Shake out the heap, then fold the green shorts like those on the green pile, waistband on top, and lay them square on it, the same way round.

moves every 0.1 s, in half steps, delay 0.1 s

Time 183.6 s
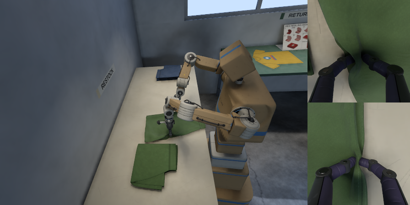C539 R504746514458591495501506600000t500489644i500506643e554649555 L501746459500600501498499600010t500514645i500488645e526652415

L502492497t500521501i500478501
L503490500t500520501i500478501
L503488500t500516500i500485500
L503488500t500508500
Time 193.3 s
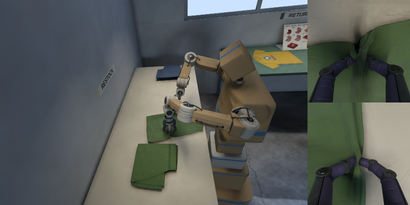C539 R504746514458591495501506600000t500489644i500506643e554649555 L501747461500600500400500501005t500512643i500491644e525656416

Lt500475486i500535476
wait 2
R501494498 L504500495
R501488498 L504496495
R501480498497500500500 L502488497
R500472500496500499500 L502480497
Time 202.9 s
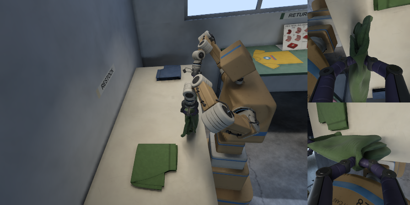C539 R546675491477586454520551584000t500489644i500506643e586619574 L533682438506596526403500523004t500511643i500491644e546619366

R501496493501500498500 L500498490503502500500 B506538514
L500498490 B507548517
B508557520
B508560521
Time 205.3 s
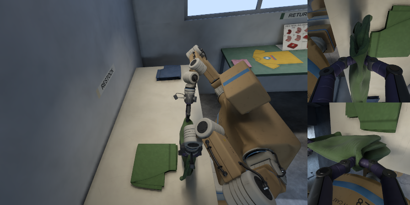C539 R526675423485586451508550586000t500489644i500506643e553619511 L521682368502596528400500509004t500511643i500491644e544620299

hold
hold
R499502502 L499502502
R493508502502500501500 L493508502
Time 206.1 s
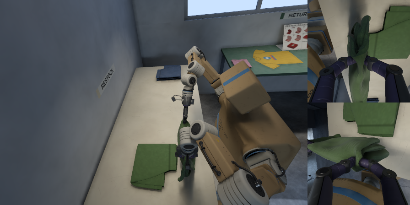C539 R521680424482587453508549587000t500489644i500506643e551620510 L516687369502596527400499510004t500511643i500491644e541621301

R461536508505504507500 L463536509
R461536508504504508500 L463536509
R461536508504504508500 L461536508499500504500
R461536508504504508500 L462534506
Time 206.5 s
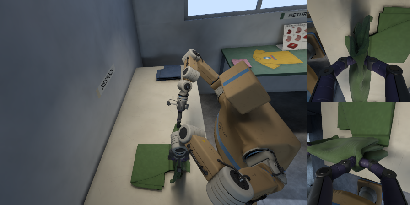C539 R512689425477587457508546588000t500489644i500506643e547623508 L507695371501597526400499509004t500511643i500491644e536624305

R461536508504504508500 L461534508498498503500
R461534508504504508500 L461534508498498503500
R459534506504504508500e480514487 L461534508499498504500
R461536505505502507500 L459534506499500507500
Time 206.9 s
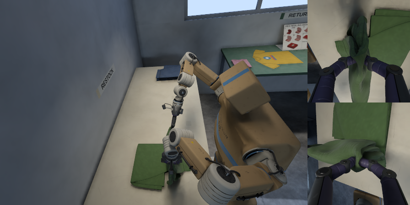C539 R503697427471587460508544590000t500489644i500506643e542627506 L498703373499597524400497508004t500511643i500491644e531628310

R461534505502502507500 L461534505499500507500
R459534506502504507500 L461532505499498504500
R458534505504504508500 L461532505499498504500
R459534504504504508500 L461532505501498506500
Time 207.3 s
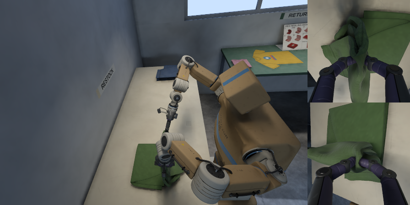C539 R493706428466587463508542591000t500489644i500506643e538631503 L488711374496597523400494508004t500511643i500491644e526633314

R459532504502504507500 L459532504499498507500
R459532504502502507500 L460530502
R459532504504502508500 L461530505499500504500
R458532505504504508500 L461530505499500507500t500475486
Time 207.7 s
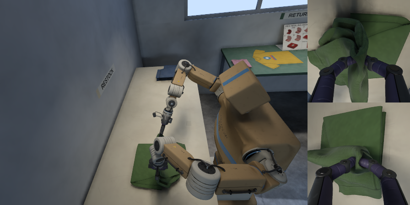C539 R483713429462586466508540591000t500489644i500506643e533636500 L479719375493597523401491507004t500511643i500491643e523638319

R456534504502504507500 L459528504499498507500
R456532504502504507500 L461528505498498506500
R456532504504504508500 L461526505499498507500
R458530505504502508500e484522478 L462524503498498509500
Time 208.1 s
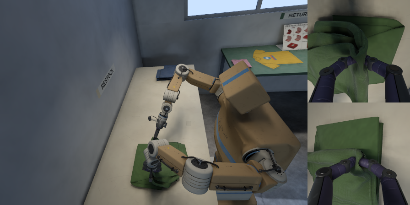C539 R473721430457585469509538592000t500489644i500506643e529642497 L469726376489597521401487506004t500511643i500491643e520643325

R456532504504502508500 L463524504498498509500
R455530505504504508500 L463522504498498509500
R455530505503504510500 L463522504499498512500
R455530505503504510500 L462520503499498512500
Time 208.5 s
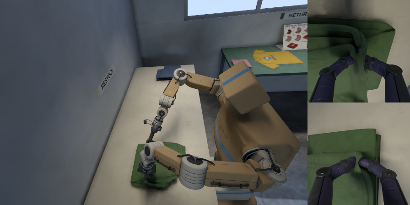C539 R463729431452583473509536593000t500489644i500506643e526647492 L461731377483596520402482505004t500511644i500491643e518648331

R455528505503504510500 L461520505499498512500
R453524504504502508500 L462518503500498510500
R456522504502502507500 L466516504499498507500
R463518504501502506500 L470514502499498507500
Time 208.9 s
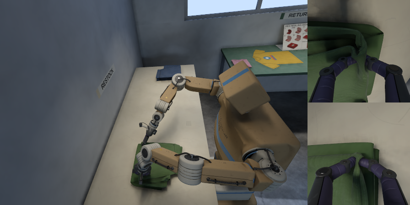C539 R452735432447581475508534594000t500489644i500506643e523653488 L452736378476595519403475504004t500512644i500492643e516653337

R475510503499502504500 L479510501
R483506502 L487508500
R492502501500500503500 L494506501i500534478
L498506499
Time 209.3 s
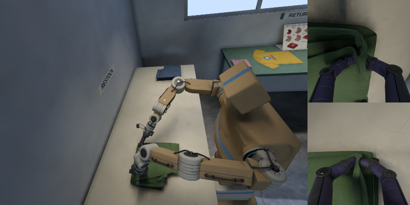C539 R447738433445580475508535593000t500489644i500506643e522657485 L447737378474595519404473504003t500512644i500492642e516657342

hold
hold
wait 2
R499502502 L498506499
R496504505 L494508501
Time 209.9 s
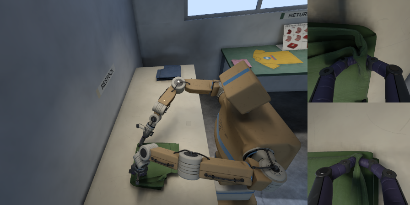C539 R447738433444579475508535593000t500489644i500506643e522658485 L447737378474595519404473504003t500512644i500492642e516658343

R493506505 L492512501
R491506508 L486516502
R488508509 L485518503
R488510509 L485516503t500473484i500533480
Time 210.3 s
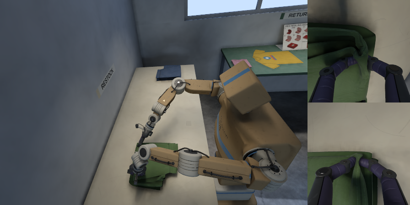C539 R445738434444579475508535593000t500489644i500506643e522659484 L444738379474595519404473504003t500513645i500493641e517661348

R491508508i500467477 L488516503
R495510506 L493516502
R496510505 L497518500
Li500532481
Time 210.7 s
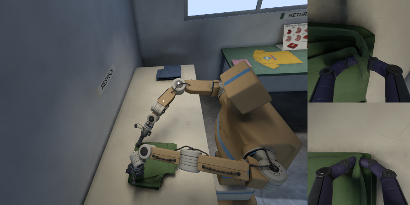C539 R443739434444579475508535593000t500488644i500505643e522660483 L442738380474595519404473504003t500513645i500494641e518667354

hold
hold
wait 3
R499506504 L500512500502500501500
R499504504 L500508500500500503500
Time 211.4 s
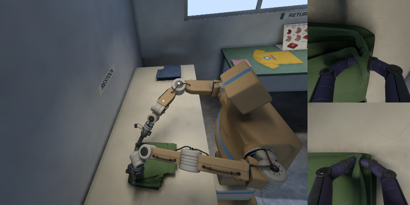C539 R443739434444579475508535593000t500488644i500505643e521660483 L442738380474595519404473504003t500513645i500494641e518668354

R500498503 L500504500500500503500
R503492502 L503498500502500504500
R502492504 L503496500501500506500i500532480e497494490
R502494504 L503496500499500507500
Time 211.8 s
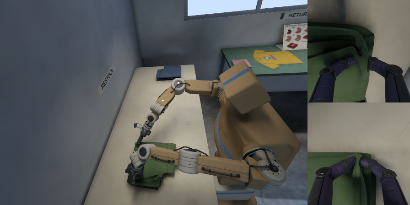C539 R442738435444579475508535593000t500489644i500506643e522659483 L441738380471594520405470504003t500513645i500494641e518665352

R501494506 L500496503499500507500
R498496506 L498496503502500507500
R494498508 L495500506502500507500
R492498507 L492498507501500508500
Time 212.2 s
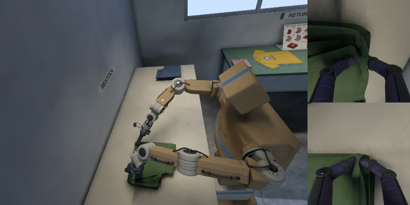C539 R441738436444579476508535594000t500489644i500506643e522659484 L440737381467592520406466504003t500513645i500494641e517663350

R493498505 L495498506
R496498505 L498498503
R500498503
hold
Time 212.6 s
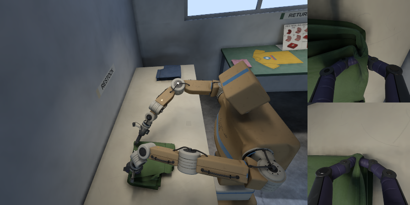C539 R440738437444579475508534594000t500489644i500506643e522659484 L437737382465591520407463504003t500513645i500494641e518665352

hold
R502496501t500526485 L504498498
Rt500517491i500479487 Lt500483490i500521489
R502494504t500497499i500503500 L504496498t500502498i500497501
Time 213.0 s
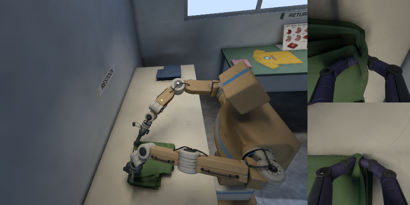C539 R440737437444579476508534594000t500488644i500506643e522659484 L437737382465591520407463504003t500513645i500494641e518666353

Rt500483502i500522504 L504494498t500515501i500479505
R503494502t500481502i500526504 L504494498t500517502i500474505
R503494502t500483502i500527503 L504494498t500516502i500474504
R504492501t500494501i500514501 L506496499t500506501i500479503
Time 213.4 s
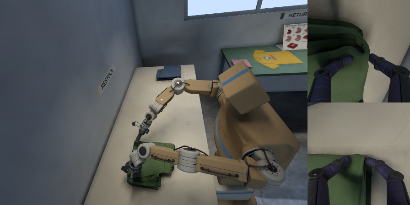C539 R439737438444579476508534594036t500472646i500525646e522659484 L436736382464591520407463504032t500528646i500480645e518666354

R504494501i500503500 L507498498t500501500i500481502
R504494501t500501500i500497500 L507498498t500498500i500482502
R503494502
R503494502 L507500498i500485502
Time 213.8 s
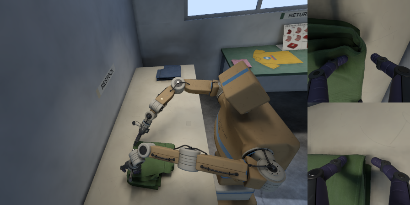C539 R440736439444579476508534594046t500469646i500532647e522658485 L435735382464591520407463504044t500531646i500470645e518667355

R503494502t500501500 L507498498
L507498498e497498495
R504494501t500496500i500504500 L508498499t500505500i500484501
R504490501 L508496499
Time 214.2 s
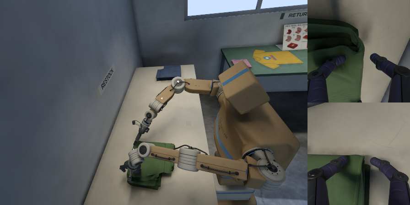C539 R440735439444579476508534594044t500470646i500530647e522658485 L435734382464591520407463504048t500531646i500466646e518666355

R503486502 L508492499i500486501
R503480502 L507484498t500501500
R503474502 L508478496i500491501
R503470505 L510470497i500496500
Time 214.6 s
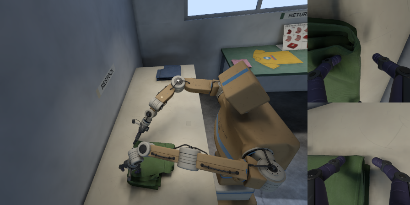C539 R440732440444579476508534594052t500466646i500534647e522656486 L435732383465591520407463504063t500535646i500456647e518665355

R505468507 L507466498i500501500
R503466505 L507468498i500509499
R503470505 L507470498i500511499
R505476504 L508476496i500509499
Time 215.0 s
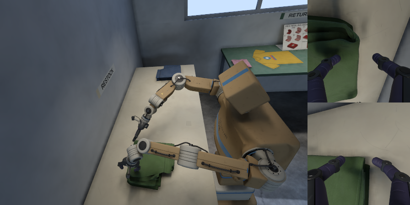C539 R440726441444579476508535593052t500465646i500534647e523652488 L434726383465591520407463504060t500535646i500458647e519662355

R503482502 L508480496
R503490500
R503494500 L508496496
Li500501500
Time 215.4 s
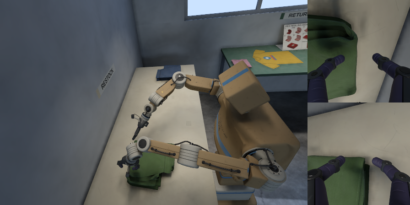C539 R440723442444579476508534594052t500465646i500534647e524650488 L434723383465591520407463504054t500535646i500465646e519660355

hold
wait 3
L512496494
hold
L509496495
